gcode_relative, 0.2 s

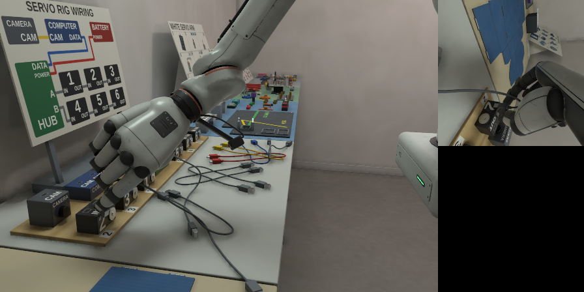R 723 237 78, 73 1 -69, -1 100 0, 0, tips 35 56 175, 31 87 178, 8 53 98, -14 52 85, -30 52 80. Base. Camera 396 795 344, 21 -94 -28, -98 -22 1

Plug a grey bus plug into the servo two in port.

G91 G1 X-2.1 Y0.8 Z15.6 A0.3 B0.7 C0.1 S0.0
